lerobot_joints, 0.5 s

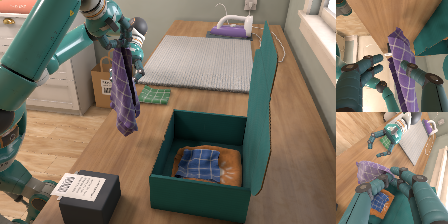R joints 148 41 -45 60 109 -92 13, 557 69 1131, 10 69 -72, 56 56 61, 0, tips 0 -4 145, 12 5 147, -12 0 146. L joints 124 99 -69 104 -29 67 24, 505 181 948, 3 -82 -57, 99 -4 12, 34, tips 0 27 145, 12 -25 146, -12 -25 146. Torso joints 232. Base. Camera 848 -644 1382, -20 83 -53, 97 23 0
{"right_j1.pos": 147.5, "right_j2.pos": 41.2, "right_j3.pos": -45.3, "right_j4.pos": 60.0, "right_j5.pos": 109.2, "right_j6.pos": -92.5, "right_j7.pos": 13.2, "right_grip.pos": 0, "right_thumb_x.pos": 0.0, "right_thumb_y.pos": -3.9, "right_thumb_z.pos": 145.4, "right_index_x.pos": 11.5, "right_index_y.pos": 5.1, "right_index_z.pos": 147.4, "right_middle_x.pos": -11.5, "right_middle_y.pos": -0.1, "right_middle_z.pos": 146.0, "left_j1.pos": 124.0, "left_j2.pos": 99.0, "left_j3.pos": -69.1, "left_j4.pos": 103.5, "left_j5.pos": -28.8, "left_j6.pos": 67.1, "left_j7.pos": 24.4, "left_grip.pos": 27, "left_thumb_x.pos": 0.0, "left_thumb_y.pos": 26.6, "left_thumb_z.pos": 145.2, "left_index_x.pos": 11.5, "left_index_y.pos": -24.8, "left_index_z.pos": 146.2, "left_middle_x.pos": -11.5, "left_middle_y.pos": -24.8, "left_middle_z.pos": 146.2, "t1.pos": 231.5, "forward.pos": 0.0, "left.pos": 0.0, "turn_left.pos": 0.0}

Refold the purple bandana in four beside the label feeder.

{"right_j1.pos": 148.2, "right_j2.pos": 37.9, "right_j3.pos": -43.9, "right_j4.pos": 51.6, "right_j5.pos": 111.4, "right_j6.pos": -96.5, "right_j7.pos": 3.0, "right_grip.pos": 0, "right_thumb_x.pos": 0.0, "right_thumb_y.pos": 26.6, "right_thumb_z.pos": 124.5, "right_index_x.pos": 11.5, "right_index_y.pos": -20.7, "right_index_z.pos": 132.0, "right_middle_x.pos": -11.5, "right_middle_y.pos": -23.1, "right_middle_z.pos": 131.6, "left_j1.pos": 121.7, "left_j2.pos": 95.4, "left_j3.pos": -69.8, "left_j4.pos": 103.3, "left_j5.pos": -25.3, "left_j6.pos": 66.7, "left_j7.pos": 25.7, "left_grip.pos": 27, "left_thumb_x.pos": 0.0, "left_thumb_y.pos": 26.9, "left_thumb_z.pos": 145.1, "left_index_x.pos": 11.5, "left_index_y.pos": -24.6, "left_index_z.pos": 146.2, "left_middle_x.pos": -11.5, "left_middle_y.pos": -24.7, "left_middle_z.pos": 146.2, "t1.pos": 231.5, "forward.pos": 0.2, "left.pos": 0.0, "turn_left.pos": 0.0}
